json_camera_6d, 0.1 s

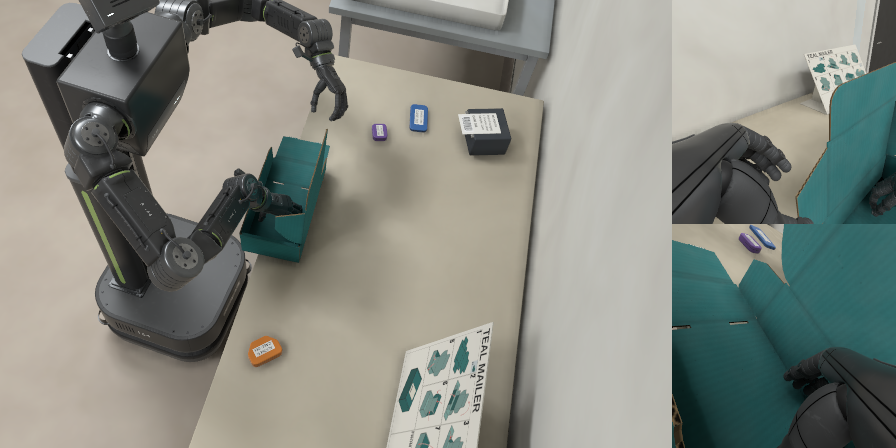R -151 -22 1826, -7 51 86, 97 -18 18, 81, tips 12 -10 103, 18 88 105, 3 89 105, -11 90 102, -24 88 86. L -32 -288 1767, -31 88 37, -85 -43 31, 44, tips 13 -11 105, 18 -67 105, 3 -68 105, -11 -69 102, -23 -70 92. Base. Camera 2373, 6 -54 -84
{"right": {"position": [-0.151, -0.022, 1.826], "rotation": [-0.245, -0.842, 0.481, 0.967, -0.176, 0.185], "gripper": 0.081, "thumb": [0.012, -0.010, 0.103], "index": [0.018, 0.088, 0.105], "middle": [0.003, 0.089, 0.105], "ring": [-0.011, 0.090, 0.102], "little": [-0.024, 0.088, 0.086]}, "left": {"position": [-0.032, -0.288, 1.767], "rotation": [-0.433, 0.212, -0.876, -0.845, -0.432, 0.314], "gripper": 0.044, "thumb": [0.013, -0.011, 0.105], "index": [0.018, -0.067, 0.105], "middle": [0.003, -0.068, 0.105], "ring": [-0.011, -0.069, 0.102], "little": [-0.023, -0.070, 0.092]}, "base": [0.000, 0.000, 0.000]}

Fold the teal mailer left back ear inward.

{"right": {"position": [-0.151, -0.019, 1.836], "rotation": [-0.225, -0.829, 0.512, 0.973, -0.161, 0.168], "gripper": 0.080, "thumb": [0.013, -0.011, 0.103], "index": [0.018, 0.089, 0.104], "middle": [0.003, 0.089, 0.105], "ring": [-0.011, 0.091, 0.102], "little": [-0.024, 0.088, 0.086]}, "left": {"position": [-0.013, -0.292, 1.773], "rotation": [-0.250, 0.260, -0.933, -0.931, -0.328, 0.158], "gripper": 0.043, "thumb": [0.013, -0.011, 0.104], "index": [0.018, -0.067, 0.105], "middle": [0.003, -0.068, 0.105], "ring": [-0.011, -0.068, 0.102], "little": [-0.023, -0.070, 0.092]}, "base": [0.000, 0.000, 0.000]}
